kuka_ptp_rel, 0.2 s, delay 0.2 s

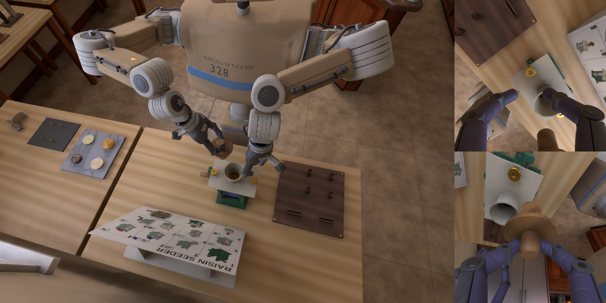R joints 111 14 -92 93 -61 33 -17, 353 5 274, -17 47 -87, -95 -32 1, 20, tips 0 -19 145, 0 17 146. L joints 129 8 -120 93 -63 37 -39, 398 130 246, -1 0 -100, 84 -54 0, 32, tips 0 25 146, 0 -24 147. Torso joints 576. Base. Camera 706 143 913, -45 -15 -88, -25 97 -4

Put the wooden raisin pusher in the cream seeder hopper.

R: PTP_REL {A1 -0.09, A2 -3.87, A3 -1.65, A4 -5.96, A5 0.48, A6 1.25, A7 -1.24}
R: GRIP(5.2)
L: PTP_REL {A1 0.02, A2 0.04, A3 0.03, A4 0.08, A5 0.00, A6 -0.03, A7 0.05}
